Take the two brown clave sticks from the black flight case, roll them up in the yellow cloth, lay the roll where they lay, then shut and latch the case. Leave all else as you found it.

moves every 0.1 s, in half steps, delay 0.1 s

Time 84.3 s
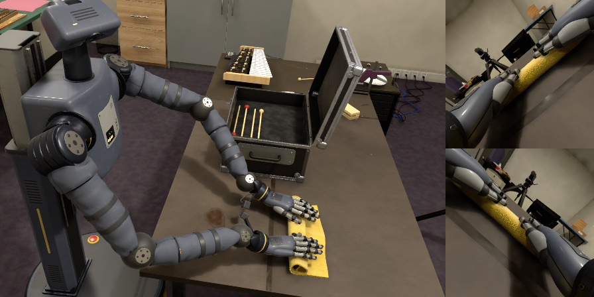C534 R577753473544590504589456510030t556603575i527643597m505653602r482645597l460623585e463705435 L581753511541590486415544529030t555396575i527356597m505346601r483355597l460377585e497675574

R527500496t501500500 L527502498
R523500498 L523500498
R516502499t501499500 L518500499
R510500500t499500500 Lt500499500
Rt497501500
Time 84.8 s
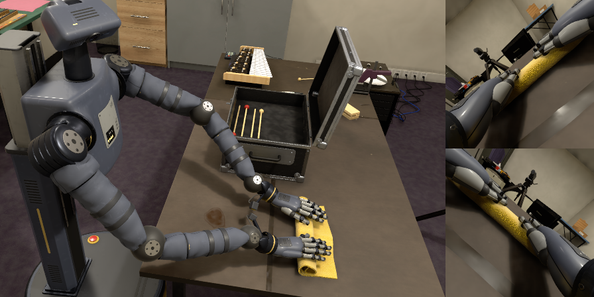C534 R583753472544590504589456510031t558603574i527643597m505653602r482645597l460623585e468702438 L587753510541590486415544529030t555396575i527356597m505346601r483355597l460377585e497676569

Rt497501500
Rt498501500 Lt494498500
Lt499499500
Lt498499500
R500496500 L500496500
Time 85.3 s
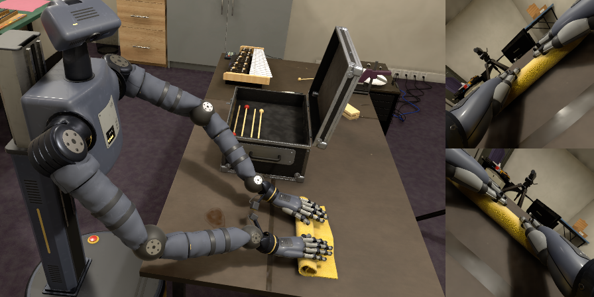C534 R583753472544590504589456509029t555604574i527643597m505653602r482645597l460623585e468702438 L587753511541590486415544529030t556396574i527356597m505346601r483355597l460377585e497676569

R500488500 L500488500
R498474500 L498474500
R492458501 L494458499t501500500
R479448495500502502500 L490448496500500498500e516456525
R460444483499502506500e479498442 L489450490
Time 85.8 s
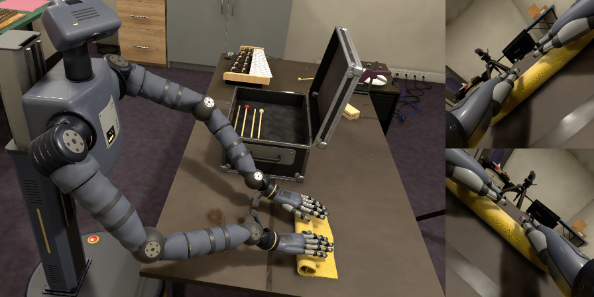C534 R582746472543590504590456509029t555604574i527643597m505653602r482645597l460623585e466702432 L586746510542590486415544528030t555396574i527356597m505346602r483355597l460377585e499669574

R444444471500502510500e471496427 L493454483t501501500
R432448459500502514500e464494421 L500458478
R424452453499502516500e462490421 L502462472502498502500t500501500
R423450451499502516500 L503464466501496506500t500499500
R423450449499502516500 L506462462501492508500
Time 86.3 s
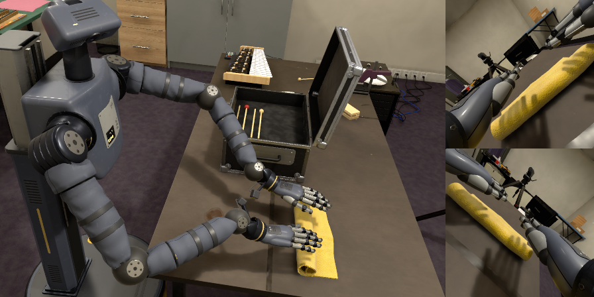C534 R564731462534594502594466507029t555604574i527643597m505653602r482645597l460623585e457700412 L586734505541590487414543528030t556397574i527356597m505346601r483355597l460377585e502660572

R423450449499502516500 L508460461502486512500
R423450451499502518500 L507462457505482517500e507470444
R423450449499504518500 L507462455507480521500e505476434
R423450449499504518500 L506470461505482519500
R423450449499502516500 L504476472502486512500
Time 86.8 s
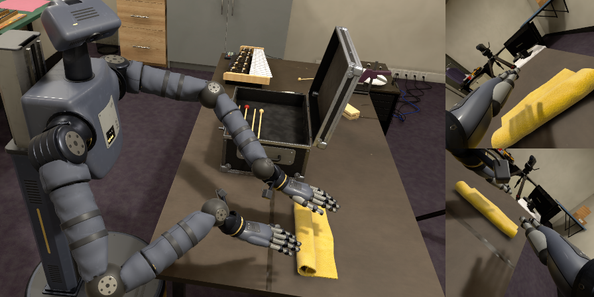C534 R544719450521598501598479505029t555604574i527643597m505653602r482645597l460623585e449694398 L587725495530595494406530517030t556396574i527356597m505346601r483355597l460377585e504653560

R432454455499502516500 L500488486501492506500
R443460463500502514500
R463474476500502510500 L500500500
R485490490
R498498498
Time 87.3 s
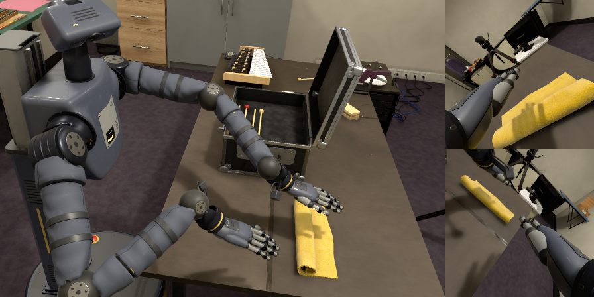C534 R527708439509600500599491504029t555604574i527643597m505653602r482645597l460623585e440685386 L588722491524597497404525511030t556396574i527356597m505346601r483355597l460377585e504651553

hold
hold
Lt504503502i500502503m500501501
Lt520521513i498511511m499508508r500503503
Lt520550531i496522519m499523517r502512512l502503504
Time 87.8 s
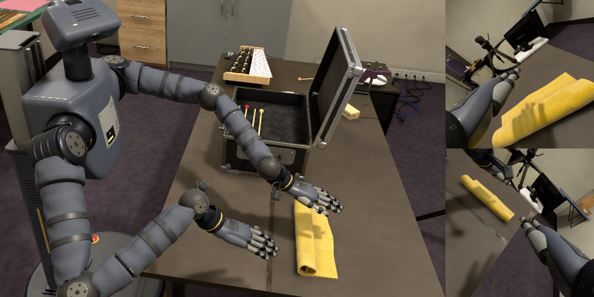C534 R527708438509600500600491503029t555604574i527643597m505653602r482645597l460623585e440685385 L588722491525597497404525511032t563401578i526360601m505349604r483356598l460377585e504652553

Lt496577544i495530521m499532518r503522518l505506507
Lt452588536i497521513m500532513r504528518l509513513
Lt443567518i498513507m500521507r502517510l509513512
Lt463537502i499508503m500513503r502515506
Lt486516497r501509503
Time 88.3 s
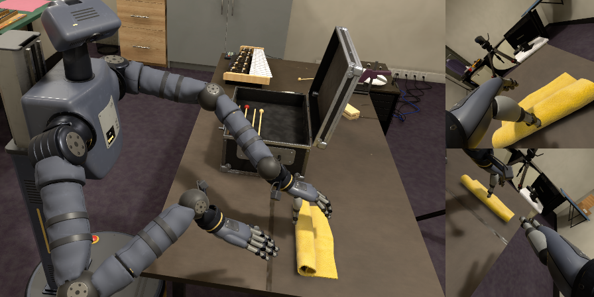C534 R527708438509600500600491503029t555604574i527643597m505653602r482645597l460623585e440685385 L588722491525597497404525511096t523507625i521391623m504390625r487387620l471393600e504652553

Lt492506498i500503501l501503502
Lt494498500i500503501m500503500r500504501l501503502
L500504498500500502500t496488501i500510502m500511500r500511500l501509505
L500510498499500504500m500512500r500512500l501509505
L501516496501500504500t500494500i500507500m500511500r500511500
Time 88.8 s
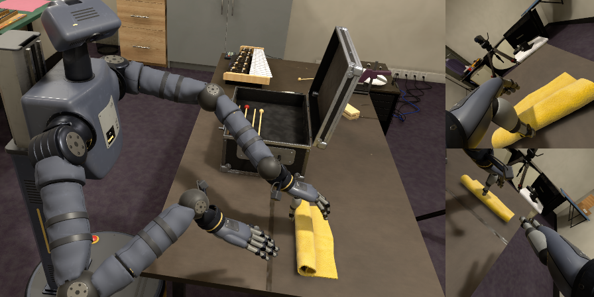C534 R527708438509600500600491503029t555604574i527643597m505653602r482645597l460623585e440685385 L588723491523597497403524511088t515504624i521401625m504400625r488400622l472400604e504652553

L501520494501500504500t500496500i500504500r500505500l500505502
L499522492501500506500i500504500l500503501
L501522494501500506500t500494500i500502500r500501500
L501524494499500504500t500499500i500502500l501502501
L501524496499500504500
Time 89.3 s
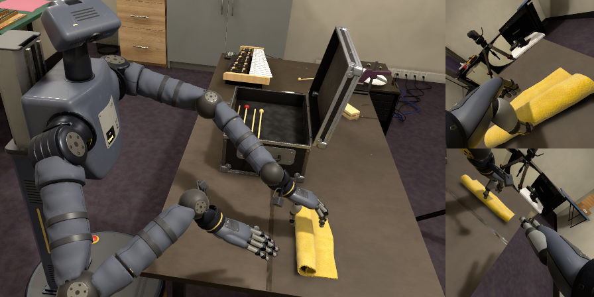C534 R527708438509600500600491503029t555604574i527643597m505653602r482645597l460623585e440685385 L588729489518598498402518511073t515496624i521408625m504408625r488408622l472407608e502657547

L499526496501500504500l500501500e489532482
L500528498l500499500e487536482
L500532500500500502500e484536483
L500532498e483534481
L500530500e485528481
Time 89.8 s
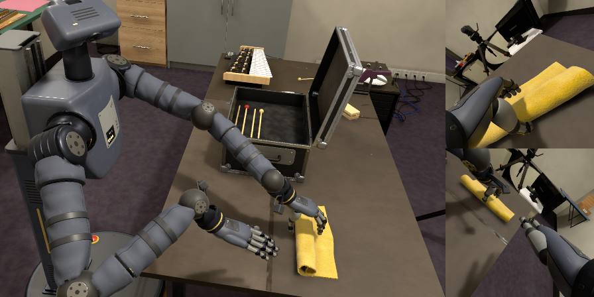C534 R527708438509600500600491503029t555604574i527643597m505653602r482645597l460623585e440685385 L587738488515599498402515511074t515497624i521409625m504408625r488408622l473407608e498666542

L500524502t500498500i500501500m500502500r500501500l500505502e488520484
L494516501t500495500i500505500m500505500r500505500e496512499
L488508502t500499500i501500500m500501500l500503501e503508519
L475502504t500495500i500502500m500501500e511508542
L461500504500500502500t500499500i500501500r500503500l500501500e511504556
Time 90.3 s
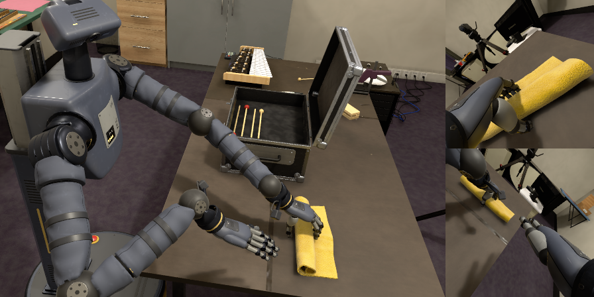C534 R527708438509600500600491503029t555604574i527643597m505653602r482645597l460623585e440685385 L586741489515599498402516511069t515495624i521410625m504411625r488412622l473412610e497669542

L450500506501500506500t500495500i500504500m500502500r500505500l500502500
L442500507501500506500t499500500i500501500m500501500r500501500l499501499
L440502507501500506500t500498500i500501500m500501500r500503500l499499499
L440502509501500508500t500502500i500501500m500502500r500498500l500498499
L434502508i500502500l500497499
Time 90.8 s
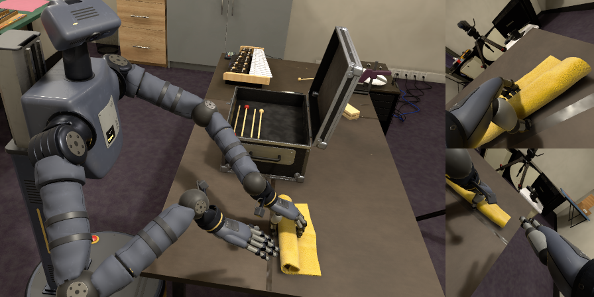C534 R527708438509600500600491503029t555604574i527643597m505653602r482645597l460623585e440685385 L569741491511599499401511511064t515491624i521412625m504412625r488415622l473418611e500670560

L428502509499500504500e501500545
L423500510i500502500l499496499
L423500510i500502500l499495499
L421502510502500502500m500501500l499494498
L421500510l499496499e496504526
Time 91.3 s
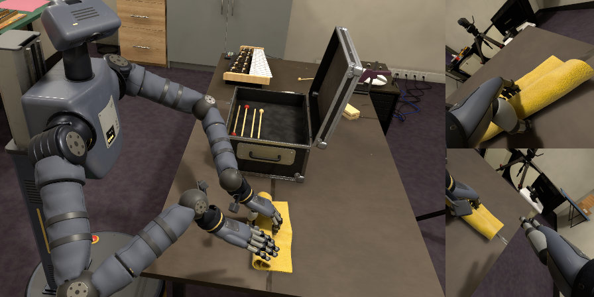C534 R527708438509600500600491503029t555604574i527643597m505653602r482645597l460623585e440685385 L548741493509600499401510511064t515493624i521414625m504413625r488413622l473414610e498672572

L422500508e494506525
L422502508e493510521
L421502510l500498499e491512519
L421500510l500498499e492512515
L426500508e492512511
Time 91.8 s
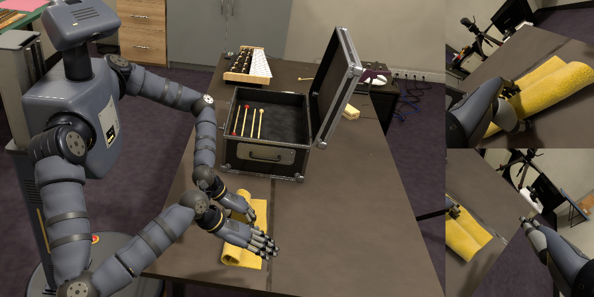C534 R527708438509600500600491503029t555604574i527643597m505653602r482645597l460623585e440685385 L527741495509600499401509511064t515493624i521414625m504413625r488413622l473414610e496674577

L434502508l500499500e492514509
L444502505m500502500e493512505
L455500505e493510503
L463500504l499497499e496508501
L471502503t500501500i500498500m500499500r500499500l499496499
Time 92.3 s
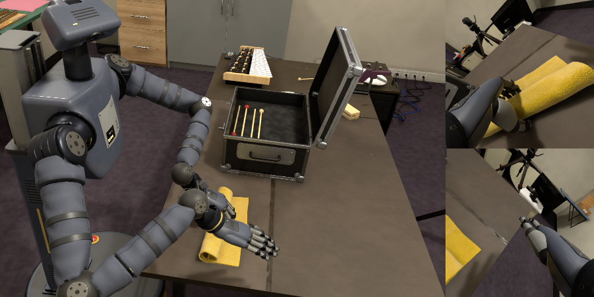C534 R527708438509600500600491503029t555604574i527643597m505653602r482645597l460623585e440685385 L513741497509600499401509511064t515493624i521414625m504414625r488413622l473414610e495677579

L484500501t500505500i500494500m500495500r500496500l499493498
Lm500494500r500496500
L500498500
L504498501
L504488499m500501500
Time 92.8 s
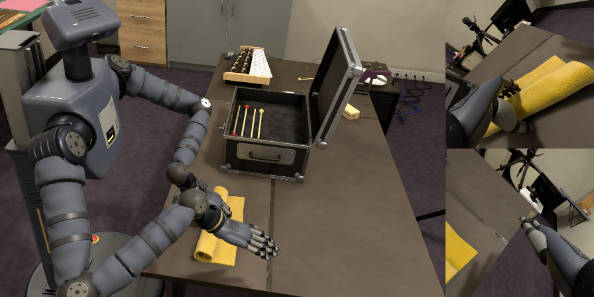C534 R527708438509600500600491503029t555604574i527643597m505653602r482645597l460623585e440685385 L510741497509600499401509511074t515498624i521409625m504408625r488409622l473408608e494678579

L502476498t500499500i500502500r500501500l500502501
L500466500500500498500t500495500i500505500m500505500r500505500l500505501
L498460502499500496500i500505500m500505500l500505501
L493462503498500489500t500496500i500505500m500505500r500505500e506486501
L489470504497500481500i500502500m500501500e505490497
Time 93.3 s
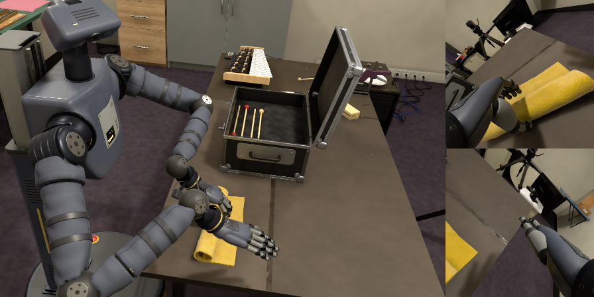C534 R527708438509600500600491503029t555604574i527643597m505653602r482645597l460623585e440685385 L510732497513599498401513511064t515493624i521414625m504413625r488414622l473413609e496675579

L485478506498500475500t500494500i500504500m500501500
L483482507498500473500t500501500i500501500
L483484505498500475500t500496500i500503500m500502500
L485488504497500479500t500501500i500499500
L491494503498500486500
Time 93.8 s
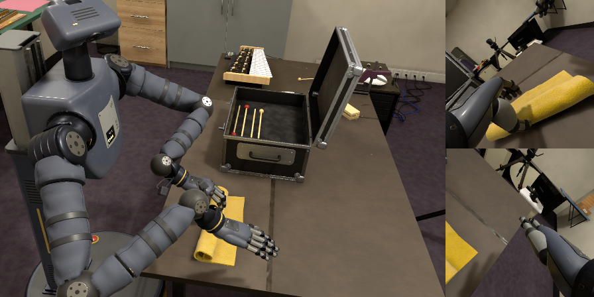C534 R527708438509600500600491503029t555604574i527643597m505653602r482645597l460623585e440685385 L507727499535594496407535510058t515490625i521417625m504415625r488415622l473413609e495677578

Lt500501500
L500500500
hold
Lt500499500i500502500m500502500r500501500l500501500
L500506500500502498500t500496500i500505500m500505500r500505500l500505500
L500512502499502496500i500505500m500505500
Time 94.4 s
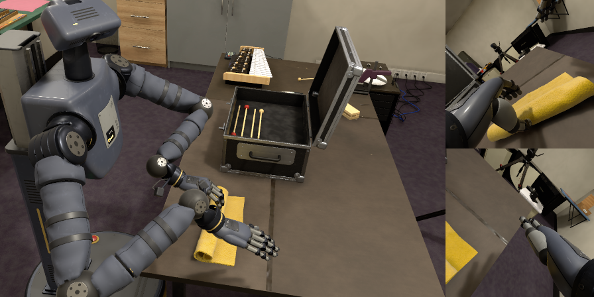C534 R527708438509600500600491503029t555604574i527643597m505653602r482645597l460623585e440685385 L507727499538592496408538511056t515489625i521418625m504418625r488417622l473415609e495677577

L500520502499502494500t500496500i500505500m500505500r500505500l500504500
L500526502499504492500t500501500i500501500m500501500l500503500e498506498
L500526502500506490500t500496500i500502500m500501500l500502500
L502526502498504489500t500497500i500501500m500501500
L500526500499504494500t500496500i500502500m500502500
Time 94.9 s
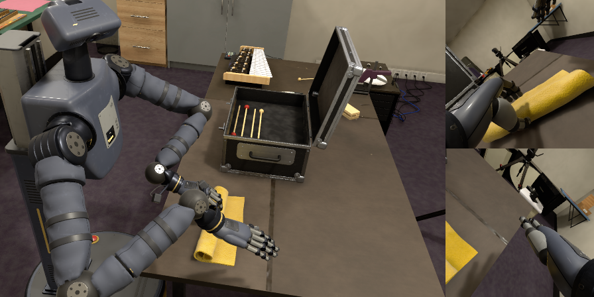C534 R527708438509600500600491503029t555604574i527643597m505653602r482645597l460623585e440685385 L507734499545589493412546513047t515485625i521423625m504422625r488422622l473420609e494680577

L500526500t500499500i500500501m500501500
L500524500i500499500
L500520500498500498500t500499500i500501500m500501500r500502500l500501500
L502510500500500502500
L506502501502500511500t500498500i500502500m500502500l500501500e506488503
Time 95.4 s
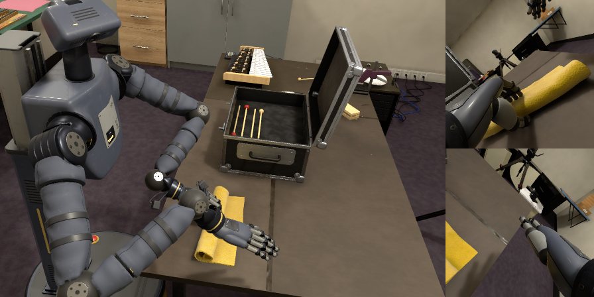C534 R527708438509600500600491503029t555604574i527643597m505653602r482645597l460623585e440685385 L507739499546588492413547514045t515483625i521423626m504423625r488423622l473421609e492682577

L510496500502500514500t500496500i500502500r500506500l500506500
L512494498503500519500t500499500m500501500r500503500l500502500
L514494498503500521500t500498500i500502500m500501500r500505500l500505500
L516494499503500521500t500493499i500505500m500502500r500504500l500504500
L516496499505500521500i500504499
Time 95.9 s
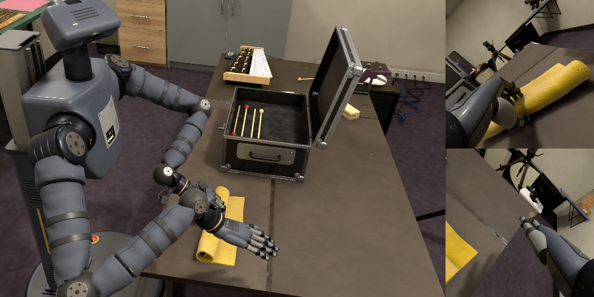C534 R527708438509600500600491503029t555604574i527643597m505653602r482645597l460623585e440685385 L510738499530595495406531515039t515480625i521427626m504426625r488429622l473427609e494677580

L516496499505500521500t500492499i500504499m500502500r500503500l500503500e511474506
L516496499504500525500i500504499m500502500e511474506
L518496499505500529500m500502500e511474506
L518496499505500533500t500493499m500502500r500502500l500501500e511472506
L518496499506500535500t500494499l500501500
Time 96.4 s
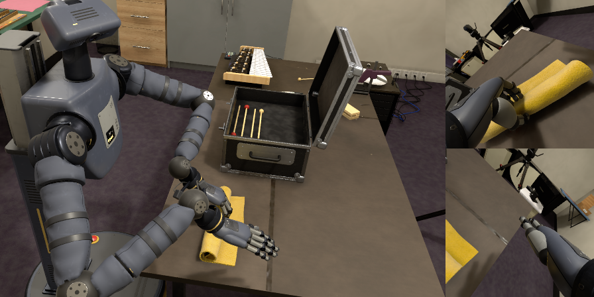C534 R527708438509600500600491503029t555604574i527643597m505653602r482645597l460623585e440685385 L513737498505600499401505516035t516478625i521428625m504427625r488432622l472430609e497670581

L518498499506500537500t500495499
L518498499506500537500t500496499i500502500l500501500
L518500499506500537500t500497499
L516502499506500537500i500501500
L516502499506500537500
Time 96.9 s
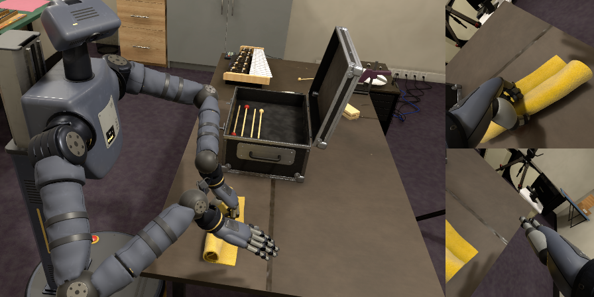C534 R527708438509600500600491503029t555604574i527643597m505653602r482645597l460623585e440685385 L517736498474596504405474516036t516480624i521429625m504428625r488433622l472431609e499666580

L516502499506500537500t500494500i500502500
L516504499508500538500t500494499
L516506499508500538500
L514506498505500533500l500501500
L510506500506500527500t500496500
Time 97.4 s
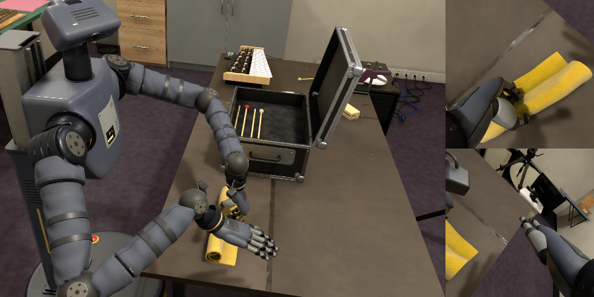C534 R527708438509600500600491503029t555604574i527643597m505653602r482645597l460623585e440685385 L521735497440580509421440513035t516479624i521429625m504428625r488434622l472431609e501666570

L504504501505500519500t499497500i500501500
L500504502
Lr500501500
Lt500502500i500498500m500499500r500494500l500494500
hold
